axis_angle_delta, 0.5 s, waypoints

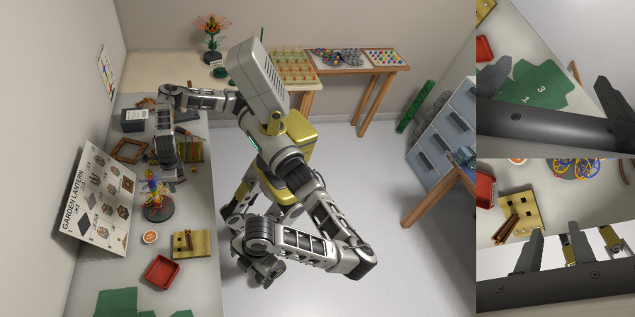R 427 -12 1060, 0 0 -100, -33 -95 0, 34. L 335 395 1140, 1 0 -100, -33 94 0, 110. Base. Camera 530 618 1925, -33 -57 -76, -89 45 5

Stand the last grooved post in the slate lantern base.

right position: 0.7 14.3 -5.5
left position: 0.0 0.0 0.0
base: 0.0 0.0 0.0
